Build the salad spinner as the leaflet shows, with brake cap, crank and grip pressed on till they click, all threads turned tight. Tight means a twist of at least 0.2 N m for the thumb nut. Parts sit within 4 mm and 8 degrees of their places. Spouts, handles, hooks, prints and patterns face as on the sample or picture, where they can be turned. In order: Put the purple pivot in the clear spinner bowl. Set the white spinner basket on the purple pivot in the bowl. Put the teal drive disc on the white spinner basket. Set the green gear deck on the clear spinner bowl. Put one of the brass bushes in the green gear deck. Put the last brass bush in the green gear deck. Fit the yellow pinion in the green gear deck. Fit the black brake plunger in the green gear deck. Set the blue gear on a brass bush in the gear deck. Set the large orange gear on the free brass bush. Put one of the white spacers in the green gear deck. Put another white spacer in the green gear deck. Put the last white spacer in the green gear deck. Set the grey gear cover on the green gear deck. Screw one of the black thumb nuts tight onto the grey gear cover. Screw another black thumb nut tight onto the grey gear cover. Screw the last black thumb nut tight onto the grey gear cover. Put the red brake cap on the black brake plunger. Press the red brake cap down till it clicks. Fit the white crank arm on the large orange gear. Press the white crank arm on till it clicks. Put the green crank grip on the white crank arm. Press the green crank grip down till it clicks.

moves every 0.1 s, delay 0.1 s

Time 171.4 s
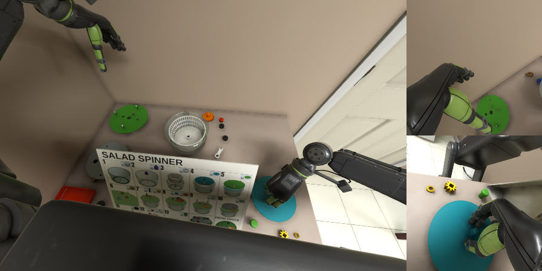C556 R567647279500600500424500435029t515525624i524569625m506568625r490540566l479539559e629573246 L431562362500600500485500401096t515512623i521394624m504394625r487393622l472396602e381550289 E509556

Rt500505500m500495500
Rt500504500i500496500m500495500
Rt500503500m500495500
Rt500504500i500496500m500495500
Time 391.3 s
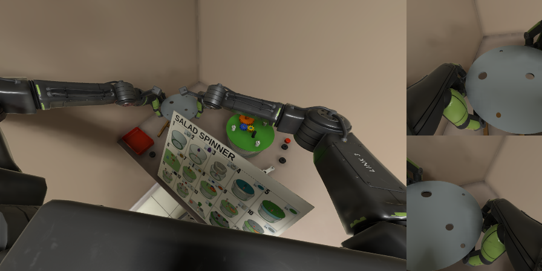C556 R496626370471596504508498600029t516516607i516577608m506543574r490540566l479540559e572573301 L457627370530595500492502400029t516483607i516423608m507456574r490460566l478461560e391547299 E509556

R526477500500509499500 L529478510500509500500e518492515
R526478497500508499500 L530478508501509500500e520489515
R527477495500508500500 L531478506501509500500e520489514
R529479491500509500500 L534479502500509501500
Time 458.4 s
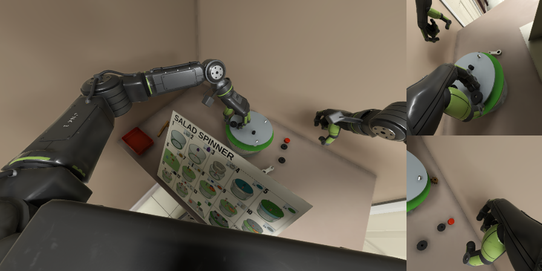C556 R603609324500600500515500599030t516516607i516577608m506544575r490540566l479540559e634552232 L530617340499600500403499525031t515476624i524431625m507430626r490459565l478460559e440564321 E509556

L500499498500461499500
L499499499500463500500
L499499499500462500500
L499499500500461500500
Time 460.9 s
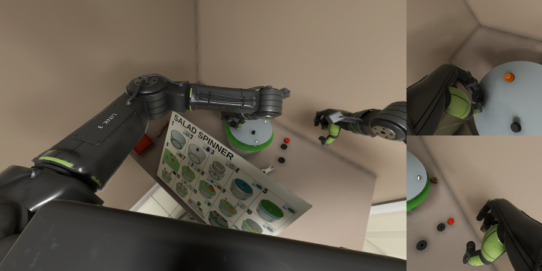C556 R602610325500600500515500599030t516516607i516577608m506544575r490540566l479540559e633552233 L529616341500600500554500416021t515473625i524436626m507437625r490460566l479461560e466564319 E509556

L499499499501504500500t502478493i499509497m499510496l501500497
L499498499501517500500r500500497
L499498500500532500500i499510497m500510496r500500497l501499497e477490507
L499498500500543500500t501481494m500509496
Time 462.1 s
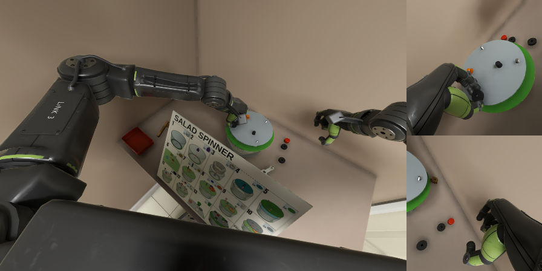C556 R603610324500600500515500599030t516516607i516577608m506544575r490540566l479540559e634552232 L530617340499600500414499448018t516470624i523436625m506438625r490458557l478459552e435554322 E509556

L499499499500534500500
L500499499500534500500
L500499499500535500500e508526499
L499499499500539500500e517538498
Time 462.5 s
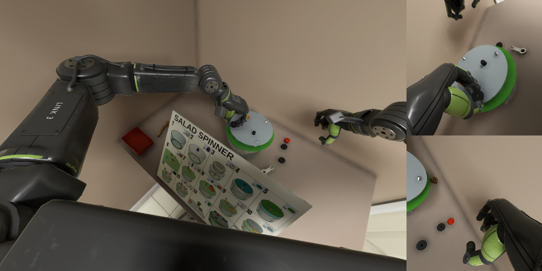C556 R603610324500600500515500599030t516516607i516577608m506544575r490540566l479540559e634552232 L530616341500600500400500496018t516470624i523436625m506438625r490458556l478459551e434554322 E509556

L498500498500543500500t500481493r499499499
L498500498500547500500
L499500498500549500500
L499500498500546500500
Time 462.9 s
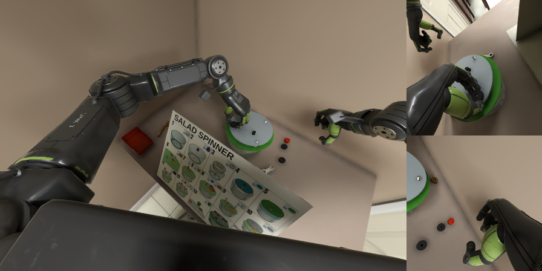C556 R603609324500600500515500599030t516516607i516577608m506544575r490540566l479540559e634552232 L530616340500600500418500557018t516470624i523436625m506438625r490457556l478459551e444565321 E509556

L499499498500540500500
L499499498501526500500
hold
hold
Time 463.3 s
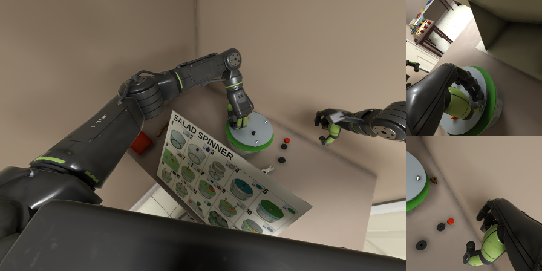C556 R602609324500600500515500599030t516516607i516577608m506544575r490540566l479540559e633552232 L530616340501600499453501588018t516470624i523436625m506439625r489457556l478458551e461564320 E509556

hold
Lt499480494i499510497m500508497
hold
hold
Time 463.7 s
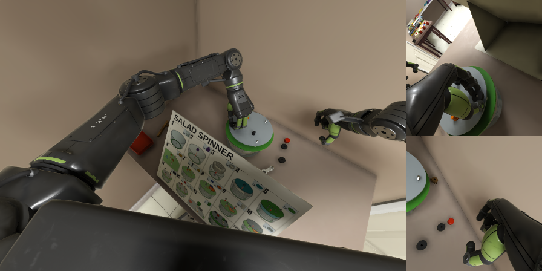C556 R602609324500600500515500599030t516516607i516577608m506544575r490540566l479540559e633552232 L530616340501600500453501588018t516470624i524436625m506439625r489457556l478458551e462564320 E509556

L498500500
L497500500500501500500
hold
L498500499
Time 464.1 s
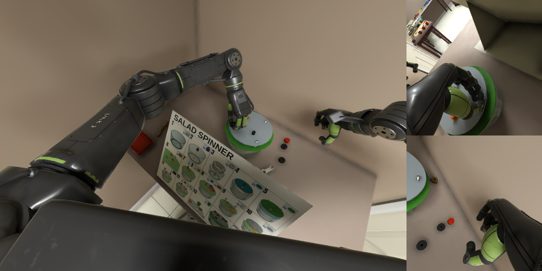C556 R602609324500600500515500599030t516516607i516577608m506544575r490540566l479540559e633552232 L530616340500600500454501589018t515470624i524436625m506439625r489457556l478458551e462564320 E509556

hold
Ri500501501
Rt501497506i500505508m500500507
Rt502489514i502515516m499505528
Rt500480515i506523514m499537546
Rt497477509i506519507m501560539
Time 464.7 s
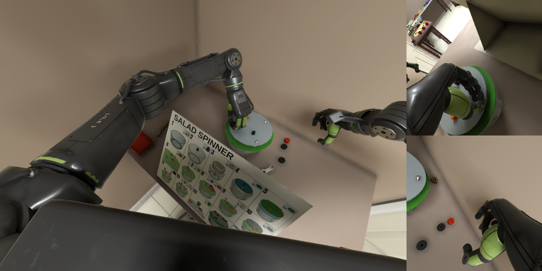C556 R602609324500600500515500599045t517508618i517590622m505546596r490540566l479540559e633552232 L530616340500600500454501589018t515470624i524436625m506439625r489457556l478458551e462564320 E509556

Rt500485503i505510501m501546520
Rt500493500i503503500m501528503
Rt500497499m500511499
hold
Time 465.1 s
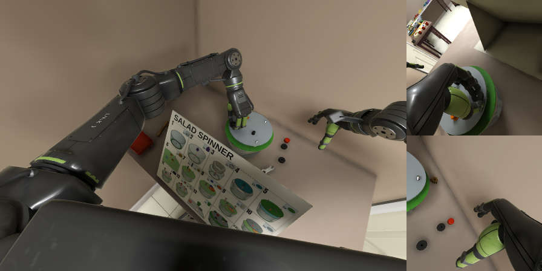C556 R602609324500600500515500599096t516489624i523605625m506603626r490540566l479540559e633552232 L530616340500600500454501589018t515470624i524436625m506439625r489457556l478458551e462564320 E509556

R498498499t499513501i500491501m500491499 Lt499488497i499506498m500505498
R496497500501499500500t500517502i500488501m500488500 Lt500498500i500501500m500501500
R492494501502498501500t500515501i500489500m500488500 L498500499500495500500t500502500i500498500m500498500
R488492501504497503500t500511500i500491499m500488500 L498500499500482500500t500503500i500496500m500496500e478502503
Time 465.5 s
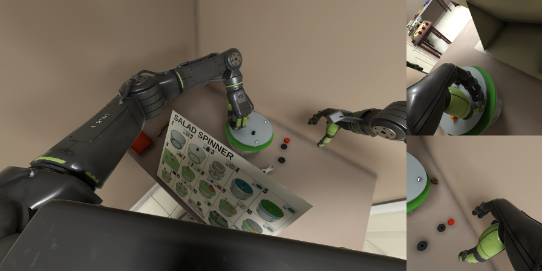C556 R602609325500600501514499599078t515502625i523594626m506596625r490540566l479540559e633552232 L530616340500600500453500588020t516471625i524435625m506438626r489457556l478458551e462564320 E509556

R484492502506496504500t500511500i500490500m500488500 L498500500501469500500t500506500i500493500m500491500r500501501l500501501
R481493502506495504500t500512500i500489500m500488500 L498499500501459500500t500507500i500495500m500491500r500501502l501502503
R480493502506495504500t500511500i500488500m500488500 L499499500500454499500t500504500m500492500r500502506l501502505e455501501
R481495502506496504500t500509500i500488500m500488500 L500499499500453499500t500501500r500501504
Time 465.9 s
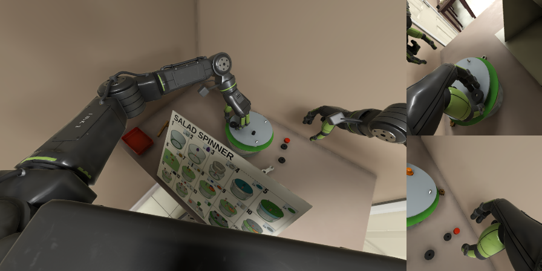C556 R595606326494599509508492599050t515516625i523581626m506581626r490540566l479540559e634552232 L530616341499600501417499556034t515478625i524430625m506429625r490458558l478460553e449566321 E509556

R482496502506496505500t500509500i500488500m500488500 L500499499500454499500t500499500m500499500
R483497502505496505500t500510500i500487500m500488500 L500499499500458499500m500502500r501502503l500500502
R484497502504496504500t500502499i500498499m500498499 L499499499500461499500
R484498502504496503500t502520494i499489497m500490496r500500498l500500499 L499499499500462499500m500502500r500501503l500500502
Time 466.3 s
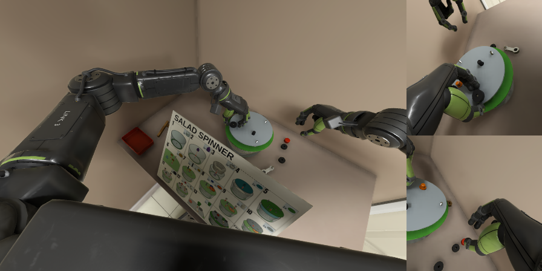C556 R587605328486598516503484599023t515527625i524565626m506565626r490540566l479540559e634553232 L530617341499600501400499495034t515477625i524429625m506428625r490460563l478461557e434562321 E509556

R484498502505496503500t500508498i500495499m500496499r500500499l500499500 L499498499500463499500
R484499502505496504500t502523492i498487497m499488496r500500498l500500499 L499498500500462499500l501500502
R482499502505495505500t499494503i501502502m500501502r500500501l500500501 L500499500500458500500r500499501
R480500503505495505500t500505498i500497499m500497499r499500500l501500500 L500499500500454500500r500499501
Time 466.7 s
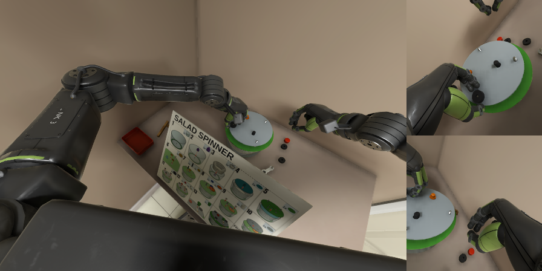C556 R581605330480596522498477597000t516545620i522556623m506556622r490540565l479539558e634554233 L530617340500600500418500442033t515477625i524429625m506429625r490461565l479461559e433560321 E509556

R480500503505495505500t499488504i501505502m501505503r500500501l500500501 L500498500500451499500r500499501
R480500503505494505500r500500501 L499499500500451499500
R480501503506494505500 L499499499500451500500
R480502503505494505500 L498499499500451500500e544506497
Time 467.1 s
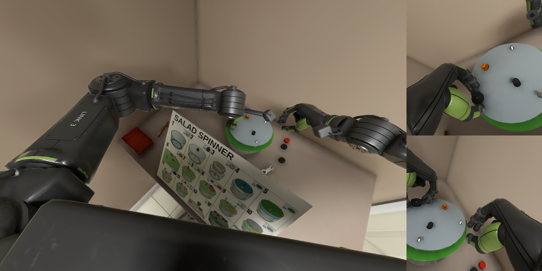C556 R572605332471592527492470595012t515534624i523561626m506561625r490540566l478539559e633555235 L530617341500600500475500403033t515477625i524429625m506429625r490460566l479461560e444564322 E509556

R482504503505495505500 L499499499500451500500
R483507502505495505500 L499499499499452501500e544493494
R488511501503496504500 L498500497499457501500e540490493
R492513501502498502500 L498499498500465501500e530488494
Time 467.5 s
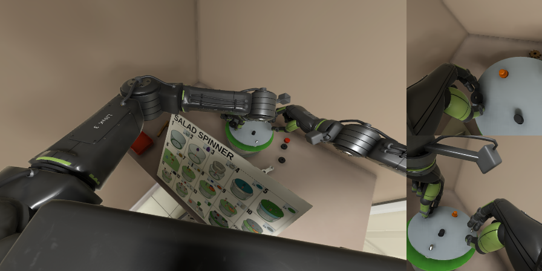C556 R564608333462587531487462592014t515532624i523561626m506561625r490540566l478539560e632559238 L530616341500600500544500410033t515477625i524429625m506429625r490460566l479461560e462565320 E509556

R495511500501499501500 L499500498500480500500
R497507499 L498499500500493500500
R499502499 L498499499
hold
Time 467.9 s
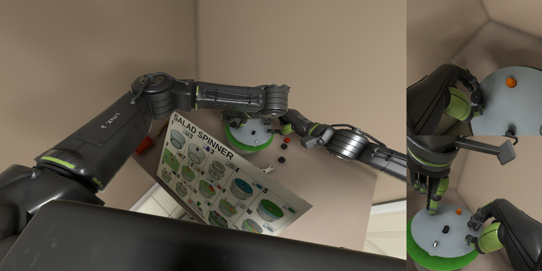C556 R563612334460587531486461591014t515532624i523561626m506561625r490540566l478539560e632561240 L529616341500600500566500424033t515477625i524429625m506429625r490460566l479461560e470562318 E509556

R499499499
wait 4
R498499500
hold
hold
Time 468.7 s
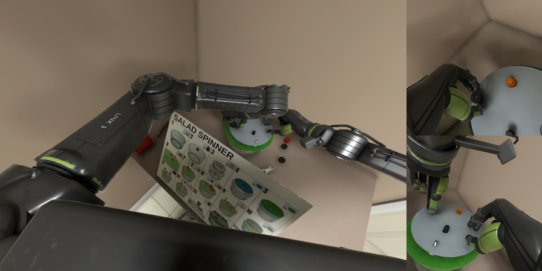C556 R563612334461587531486461591014t515532624i523561626m506561625r490540566l478539560e632562240 L529616340500600500565500424033t515477625i524429625m506429625r490460566l479461560e470562318 E509556

hold
R498502499 Lt500489500i500511500m500512500
R498506499 L498498498t500493498i499503499m500503499
R498507499 Lt501482495i499508498m500508497r500500497l500500498
R498506499 Lt502476491i498509497m499509495
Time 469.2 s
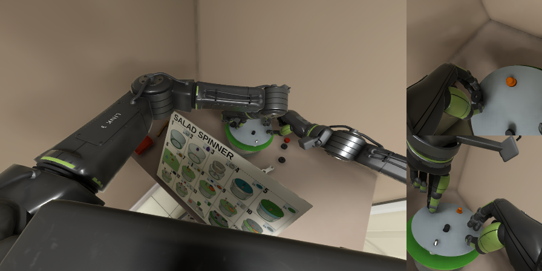C556 R563613334461587531486461591014t515532624i523561626m506561625r490540566l478539560e631563240 L529616340500600500565500424022t515472625i524435625m506435625r490460566l479461560e470562318 E509556

R498505499 Lt502476491i499512496m499512495r500500497l501500497
R498506499 Li498513496m499512495r500500497
R498506499t499495502 Lt502476491r500500497l501500498
Rt498493502 L498498500500502500500r500500497l500500498
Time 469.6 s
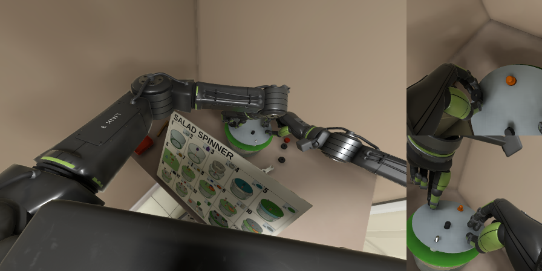C556 R562615334460586531486461591010t517537623i523561626m506561625r490540566l478539560e631564240 L529616340500600500565500424018t515469623i524435625m506436624r490460562l479461557e470562318 E509556

R499505499t497491503 L499498500500513500500r500500497l500500498
Rt497489503 L499498499500523500500
Rt496487503 L499498499500521499500m500511496r500499498l500499498
Rt496485503 L499498499500514499500e491494503
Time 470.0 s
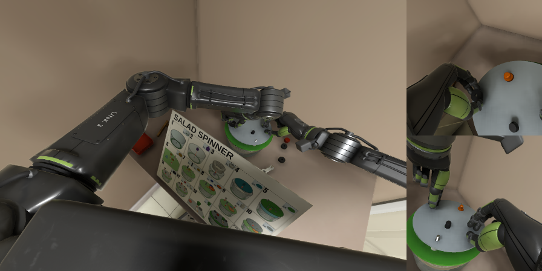C556 R562615334460586531486461591007t517539623i523561626m506561625r490540566l478539560e631564241 L529616340499600500551500414018t516468623i523435625m505437624r490460559l479461554e466561320 E509556

Rt496484503 L500498500500512500500
R500505499t496483503 L500498500500512500500t498477491i499514495m500509496r499499498l500499498
Rt496482503 L500498499500513500500
Rt496482503 L500498499500513500500
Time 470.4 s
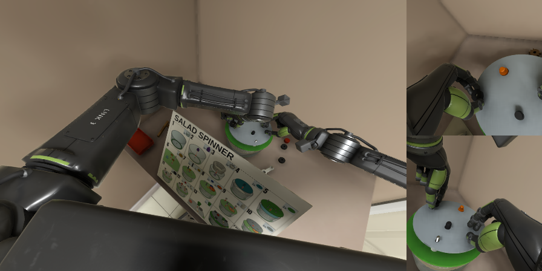C556 R563616334460586531486461591009t516537623i523561626m506561625r490540566l478539560e631564240 L529617340500600500533500406017t518468623i523434625m505437624r490459557l479459552e461560321 E509556

Rt496481503 L500498499500513499500t497477491r500498499l500499500
Rt496480503 L500498499500513499500
Rt496479503 L500498499500513500500
Rt496479503 L500498499500513500500e490493502
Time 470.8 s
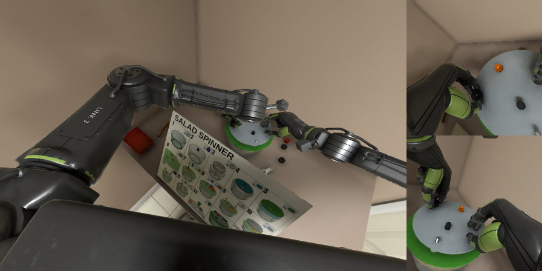C556 R563615334460586531486460591010t516536623i523561626m506561625r490540566l478539560e632564240 L530617340500600500514500401017t517468623i523435625m505437624r490457556l478458551e457559322 E509556

Rt496479503 L500498499500513500500
Rt496479503 L500498499500513500500t496478491
Rt496478503 L499498499500513500500
Rt496478502 L499498499500513500500
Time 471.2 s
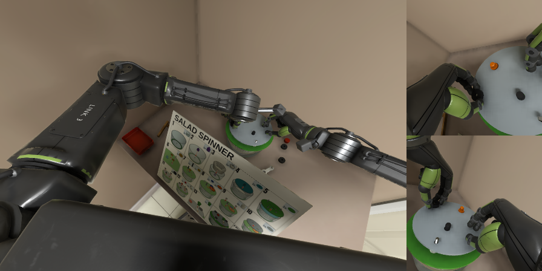C556 R563615334460586532486460591012t515534624i523561626m506561625r490540566l478539560e632564240 L530617340500600500496500400017t517468623i523434625m505437624r490457556l478458551e453557323 E509556

L499498499500513499500
L500498499500514499500
Rt495479502 L500498499500514500500t495478492i499516495m501509496
Rt495479502 L500498499500513500500
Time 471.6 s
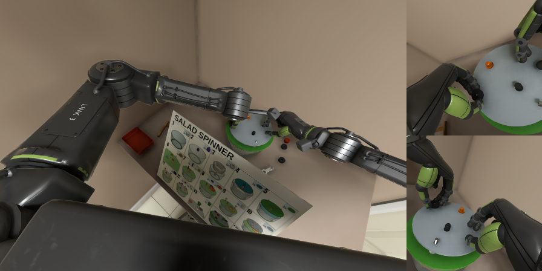C556 R563615334460586532486460591014t515532624i523561626m506561625r490540566l478539560e632564240 L530617340500600500477500403017t517467623i523434625m505438624r490457556l478458551e447557323 E509556

L500498499500513500500
L500498499500514500500e491496500
L500498499500514500500
L500498499500513499500
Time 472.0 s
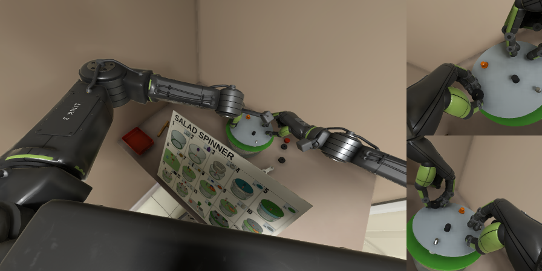C556 R563615334460586531486460591015t515532624i523561626m506561625r490540566l478539560e632564240 L530617341500600500458500409016t516467624i525435625m506437624r490457556l478458551e443556323 E509556

L500499499500513499500
L500499498500513500500
L500498498500512500500
L500498498500510500500
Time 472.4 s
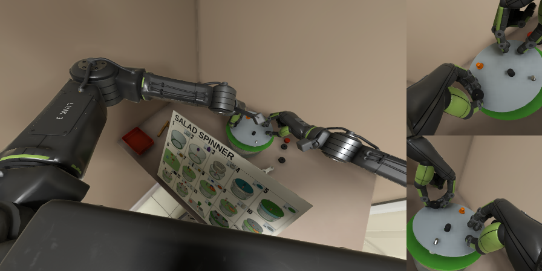C556 R563615334460586531486460591015t515531624i523561626m506561625r490540566l478539560e632564240 L530617341500600500442500418016t516467624i525435625m506437624r490457556l478458551e439555323 E509556

L500499498500506500500
hold
Lt494479491
hold
Rt496481503
